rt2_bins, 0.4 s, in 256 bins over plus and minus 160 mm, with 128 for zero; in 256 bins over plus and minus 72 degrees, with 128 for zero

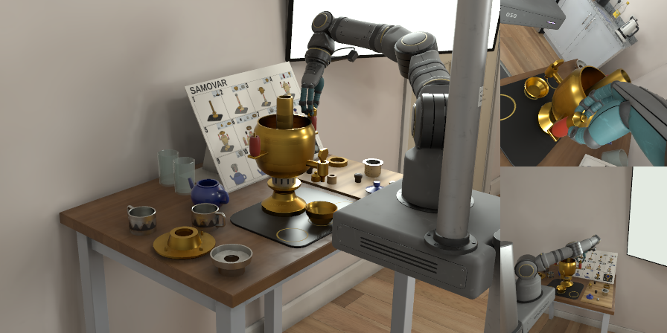R 497 -158 235, 0 0 -100, -22 98 0, 17, tips 13 25 104, 20 55 105, 6 55 104. Base. Camera -581 1220 730, 64 -68 -35, -73 -68 -1

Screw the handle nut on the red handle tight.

0 128 128 128 127 128 49 248 128 128 128 128 128 128 128 128 128 128 128 128
